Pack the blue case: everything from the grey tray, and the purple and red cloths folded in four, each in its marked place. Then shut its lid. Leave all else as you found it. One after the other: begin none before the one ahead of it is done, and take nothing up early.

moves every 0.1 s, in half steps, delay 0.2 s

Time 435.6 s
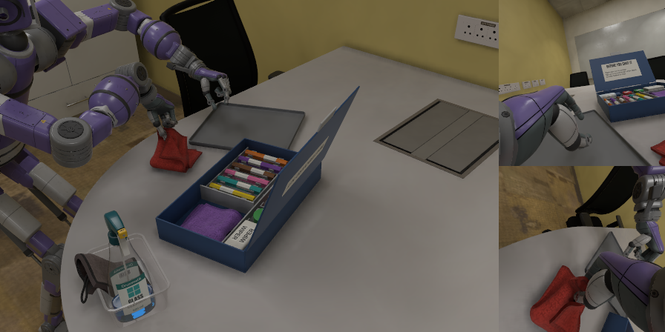C534 R429696580527588460529532590000t517538624i516556624m507545563r489543556e387655507 L467688616523577440416546528017t515476624i515430625m506457574r490460566e381636692

R503522513488500504500
R504522512487500506500
R503522510485498504500
R503522510485498504500
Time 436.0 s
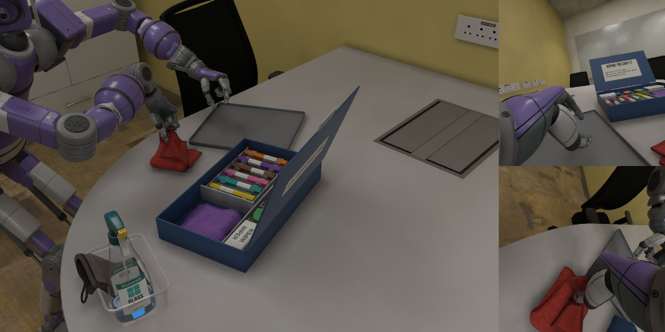C534 R429700582524585453528540587000t517538624i516556624m507545563r489543556e389655513 L467688616523577440416546528017t515476624i515430625m506457574r490460566e381636692

R502518509490498503500
R499514506493498503500
R500508503496498501500
hold
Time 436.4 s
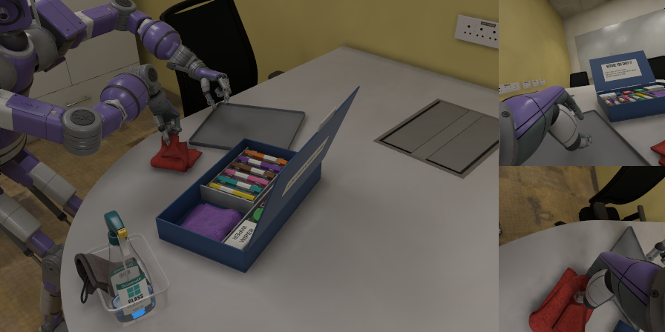C534 R430704584522581446526549583000t517538624i516556624m507545563r489543556e390654520 L467688616523577440416546528017t515476624i515430625m506457574r490460566e381636692

R500500500
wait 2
Rt499510496i501491496m500500502r501499502
Rt499498500i500502500m500499504r501499505
Rt498491501i499509501m500499509r501498509
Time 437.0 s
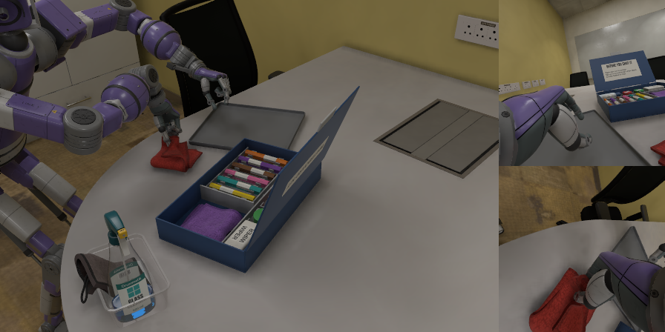C534 R430705584522580445525550583000t517538624i516556624m507545563r489543556e390655521 L467688616523577440416546528017t515476624i515430625m506457574r490460566e381636692

Rt498489501i499510502m500499506r500498508
Ri499509501r500499505
Rt499496500i499503500m500500502r500500502
Rr500500501
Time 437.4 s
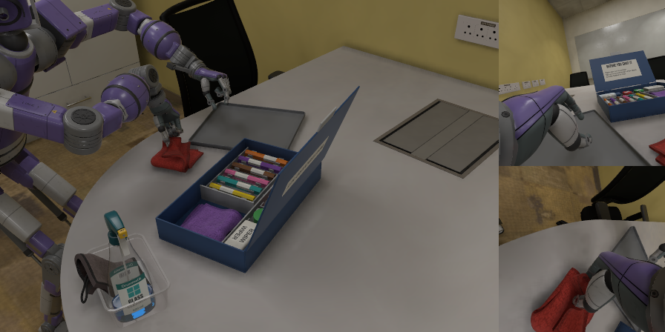C534 R430705584522580445525550583009t515529625i515564626m507543570r490540565e390655521 L467688616523577440416546528017t515476624i515430625m506457574r490460566e381636692

Rm500500502
R504500499m499500502
R509500498
R515498496m500500502
R519498495502500499500
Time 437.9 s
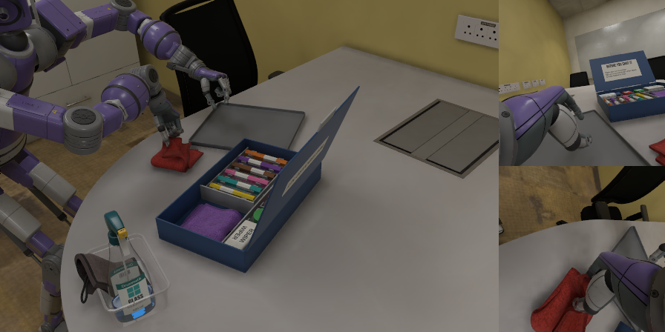C534 R430705584522580445525550583012t514527624i515566625m507543573r490540566e390655521 L467688616523577440416546528017t515476624i515430625m506457574r490460566e381636692

R522498492
R522500492503500500500
R522500492503500500500
R522500492
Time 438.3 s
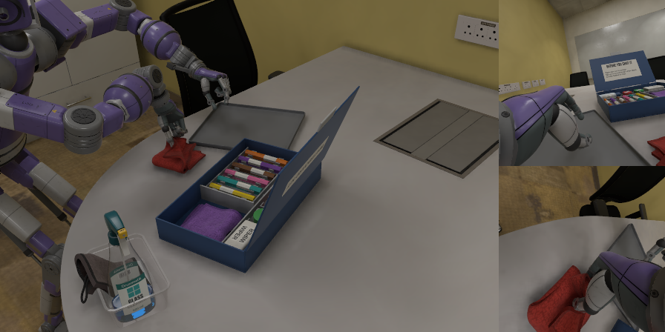C534 R434704583523581445525549583012t514527624i515566625m507543574r490540566e390654521 L467688616523577440416546528017t515476624i515430625m506457574r490460566e381636692

R522498492502500499500
R519498495503500497500
R516498495
R513500497
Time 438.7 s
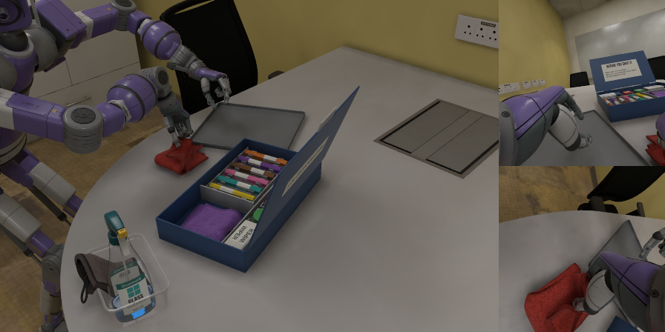C534 R438704581522581447525548584012t514527624i515566625m507543574r490540566e391654521 L467688616523577440416546528017t515476624i515430625m506457574r490460566e381636692

hold
R503500500
hold
hold
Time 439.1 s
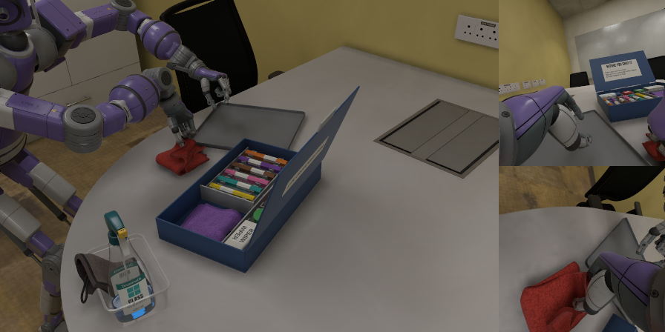C534 R441704581523582447526547584012t514527624i515566625m507543574r490540566e391653521 L467688616523577440416546528017t515476624i515430625m506457574r490460566e381636692

hold
hold
hold
hold
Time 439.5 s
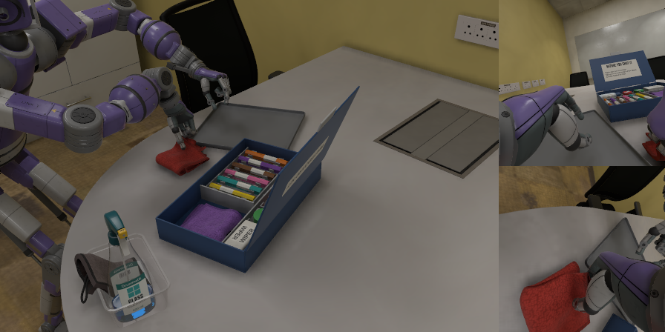C534 R441704580523582447526547584012t514527624i515566625m507543574r490540566e391653521 L467688616523577440416546528017t515476624i515430625m506457574r490460566e381636692

hold
R503500497
R507498497500502500500
R512498493
R515498493503504500500
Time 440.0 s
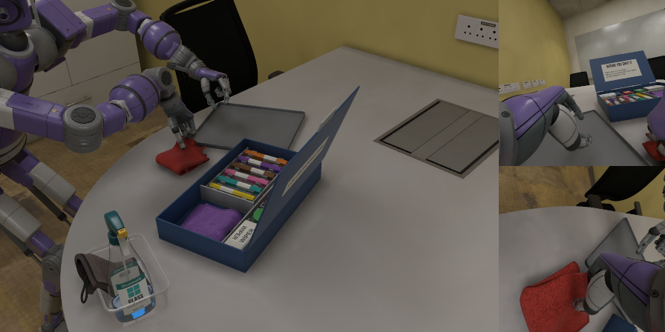C534 R441704580523582447526547584012t514527624i515566625m507543574r490540566e391653521 L467688616523577440416546528017t515476624i515430625m506457574r490460566e381636692

R517498492
R517498492502504499500
R517498492
R515498490500504500500
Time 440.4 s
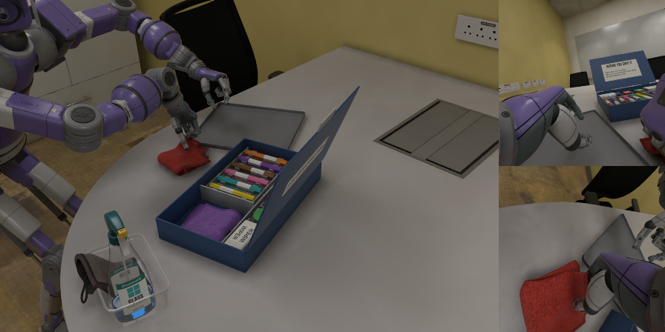C534 R444704579522583448528546584012t514527624i515566625m507543574r490540566e391653521 L467688616523577440416546528017t515476624i515430625m506457574r490460566e381636692

R512498493
R509500495502502499500
hold
R502500499
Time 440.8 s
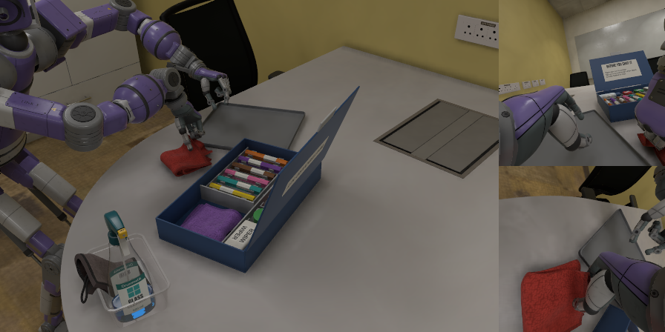C534 R447703577521583447530546584012t514527624i515566625m507543574r490540566e391652521 L467688616523577440416546528017t515476624i515430625m506457574r490460566e381636692

hold
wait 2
R498498504
R496496511i500501500
R494494518503500500500e502490506
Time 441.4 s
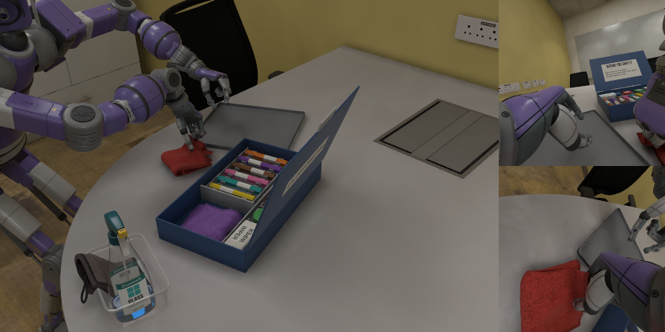C534 R448703577521583448530545584012t514527624i515566625m507543574r490540566e391652521 L467688616523577440416546528017t515476624i515430625m506457574r490460566e381636692

R495492522504498499500t500499500e504486505
R493490523504498499500
R493490523504498499500t500498500i500501500
R495488522506500498500
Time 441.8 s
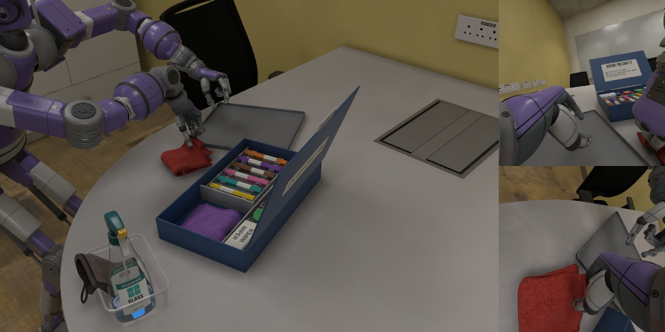C534 R447702580521584449530544585013t514527624i515567625m507543574r490540566e392651522 L467688616523577440416546528017t515476624i515430625m506457574r490460566e381636692

R493486521506500498500i500501500
R491480515506498498500t501499500i500501500e502490496
R492476512507498497500i500502500e503484488
R492476506507498497500e502486483
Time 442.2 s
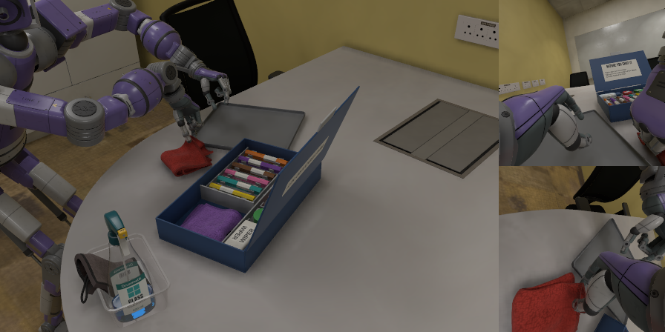C534 R446700585523585453530540586015t514525624i515568625m507543575r490540566e392650524 L467688616523577440416546528017t515476624i515430625m506457574r490460566e381636692

R491478505509498498500t500499500e500494484
R491474502510498497500e499492480
R490474500510500497500e500486477
R489476496510500497500e497488471
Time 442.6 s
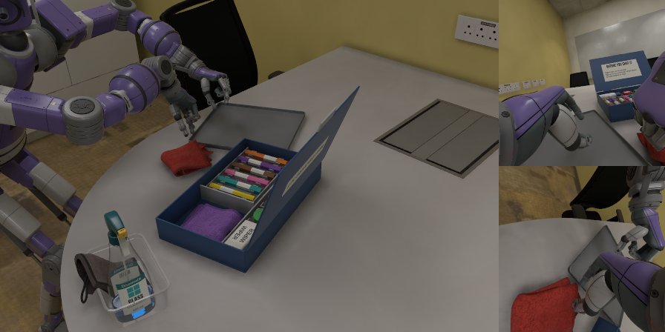C534 R444695587525587458529535589017t515525624i515569625m507543575r490540566e392648521 L467688616523577440416546528017t515476624i515430625m506457574r490460566e381636692

R487478490510500497500
R486478488510500497500
R486478488509500498500
R487480487509500498500
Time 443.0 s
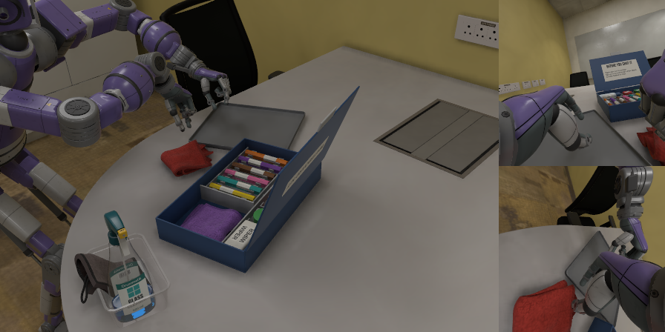C534 R442690586528589464530527591017t515524624i515570625m507543575r490540566e392646515 L467688616523577440416546528017t515476624i515430625m506457574r490460566e381636692

R487480487510500497500
R487480487510500497500
R487480487507500497500
R490484490506500498500
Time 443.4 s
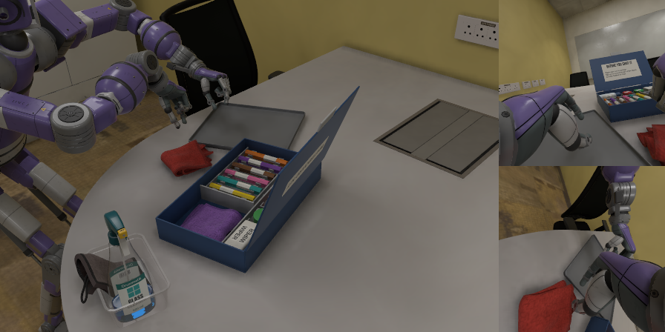C534 R439685584530591471530520593017t515524624i515570625m507543575r490540566e390646508 L467688616523577440416546528017t515476624i515430625m506457574r490460566e381636692

R492488493506500498500
hold
R499498498
hold
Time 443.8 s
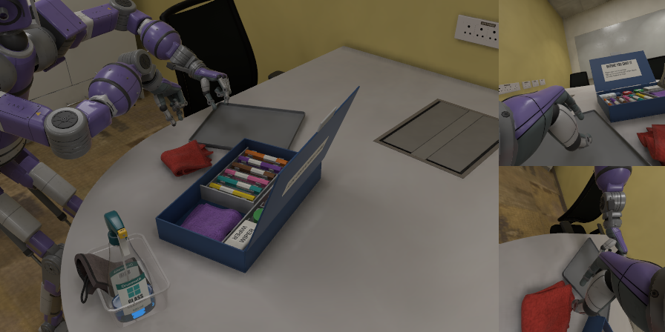C534 R437682582532592476531514594017t515524624i515570625m507543575r490540566e388647504 L467688616523577440416546528017t515476624i515430625m506457574r490460566e381636692

hold
R497500493504500499500t500499500 L498502494502500499500
R491500482509500498500i500501500 L496504488504500499500t500501500
R483500470513502497500e473528457 L494506479504502499500
R478500463516502495500t500499500e464540452 L493506475507504499500
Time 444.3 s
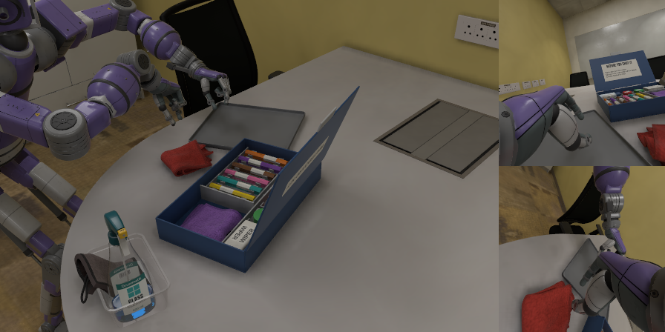C534 R436682582532592477531513594017t515524624i515570625m507543575r490540566e388647502 L467688616523577441416546528017t515476624i515430625m506457574r490460566e381636692

R476500460519502495500e454550449 L489506470507504499500
R477500459519502495500t500499500i500501500e450554453 L490504472509504498500t501501500
R477500459519502495500e446556458 L484512474508504501500
R477502459519502495500t500499500e443558464 L487506472507506499500i499499500
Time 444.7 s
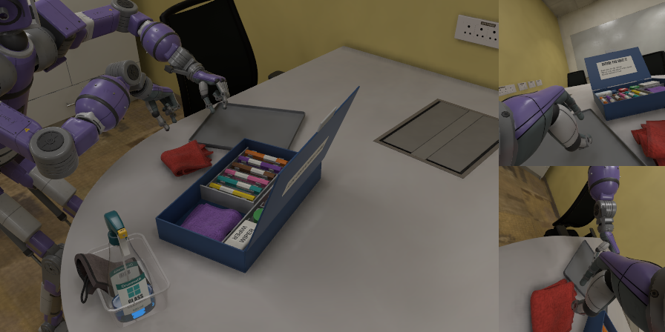C534 R432681575535593487532501595019t515523624i515570625m507543575r490540566e380655493 L466689611522580444417546532018t514476624i515430625m506457574r490460566e382637691

R477500459519502495500e439556469 L485508471508506501500
R477502459519502495500t500499500i500501500e436552472 L483508473510508500500i500499500
R477500459519502495500e435538467 L482508474510508500500
R477502459519502495500t500499500e436522462 L480508475508508501500t500501500
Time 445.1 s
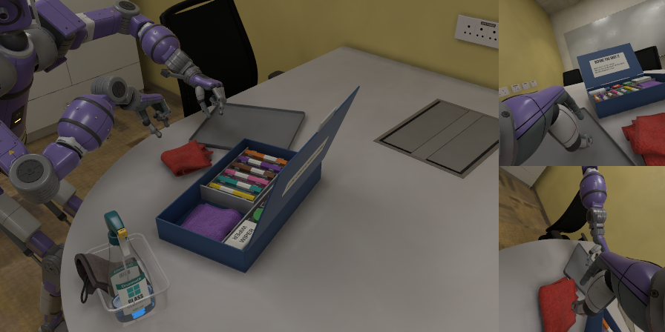C534 R428681567538593500533486593020t515522624i515571625m507543575r490540566e369667485 L463691605520583448418543538019t515477624i515429625m506457574r490460566e384639690

R478502456519502495500 L479506473510508502500
R476502458519502495500t500499500 L479508473511508501500i500499500
R476502460519504495500i500501500 L477508475510510500500
R475504459519504495500 L476508476508512501500
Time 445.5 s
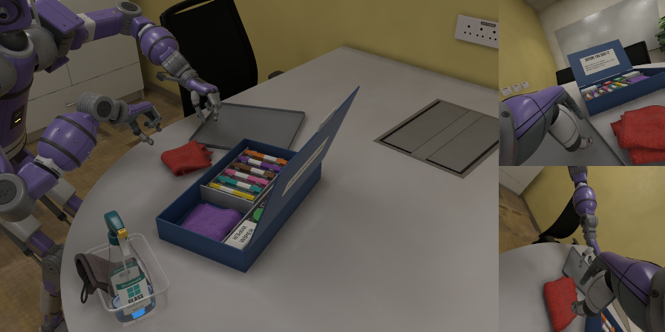C534 R423682559542590512534472590021t515522624i515572625m507543575r490540566e355673477 L459693600516587453420540545020t515478624i515429625m506457574r490460566e386639689

R476504458517504496500 L474506474508512501500
R476504458517504496500t501499500i500501500 L474506474511512501500t500501500
R473506457519504495500 L473506476511512501500
R473508457519504495500t500498500e424478469 L470506475511512501500i500499500
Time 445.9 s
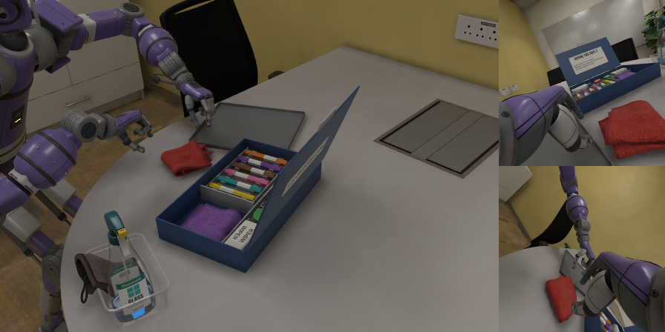C534 R418682550545586523535459584022t515521624i515573625m507543575r490540566e340674469 L454694595513590458424536554021t515478624i515428625m506457574r490460566e388640687

R473506457519504495500t500499500 L470506478511514501500e506510495
R475506459519504495500t500499500i500501500 L468506479510514502500e506508495
R475506459519504495500 L468506479510516502500
R475506456519504495500t500499500 L467504478510516500500t500501500
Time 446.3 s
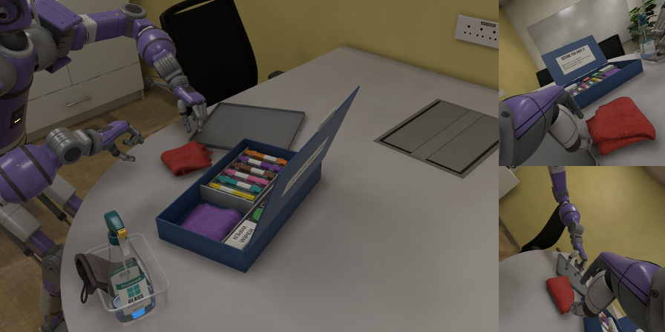C534 R413683542549581533536447577024t515520624i515574625m507543575r490540566e324670463 L448696590509593464429531564022t515479624i515427625m506457574r490460566e390641686

R475506456519504495500 L465506479510516500500
R476506460517504496500 L466504483510516500500
R479506468515504496500 L473502486508514501500
R484504477510502497500 L480502491506510501500
